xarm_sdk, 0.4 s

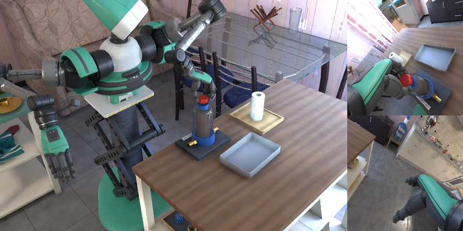R 370 -449 211, 0 1 -100, 97 -25 0, 96, tips 15 -12 123, 21 106 124, 4 106 125, -13 107 122, -28 104 102. L 424 125 234, 1 -1 -100, -44 -90 1, 35, tips 14 -23 124, 21 -72 125, 3 -74 126, -13 -68 121, -28 -69 110. Base. Camera 1259 -701 968, -64 52 -57, 65 76 -5
right.set_servo_cartesian([369.8, -449.1, 210.7, 180.0, -0.3, 75.7])
right.set_gripper_position(850)
right.move_thumb(15.0, -12.1, 123.1)
right.move_index(21.1, 105.7, 124.2)
right.move_middle(4.0, 106.3, 125.3)
right.move_ring(-12.5, 106.7, 121.6)
right.move_little(-28.1, 104.4, 102.2)
left.set_servo_cartesian([424.4, 124.7, 234.3, 179.5, -0.6, -26.2])
left.set_gripper_position(313)
left.move_thumb(14.1, -22.6, 124.1)
left.move_index(20.8, -71.7, 125.2)
left.move_middle(3.4, -74.3, 125.6)
left.move_ring(-12.6, -67.6, 121.3)
left.move_little(-27.7, -69.4, 109.5)
base.move(0.0, 0.0, 0.0)

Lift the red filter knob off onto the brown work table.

right.set_servo_cartesian([369.7, -449.0, 210.5, 180.0, -0.4, 75.7])
right.move_thumb(14.9, -12.0, 123.1)
left.set_servo_cartesian([425.6, 127.8, 235.0, 179.9, 0.0, 19.7])
left.set_gripper_position(177)
left.move_thumb(17.9, -52.4, 114.6)
left.move_index(20.7, -56.9, 121.7)
left.move_middle(4.4, -63.3, 122.6)
left.move_ring(-12.6, -68.2, 121.3)
left.move_little(-27.6, -69.8, 109.5)
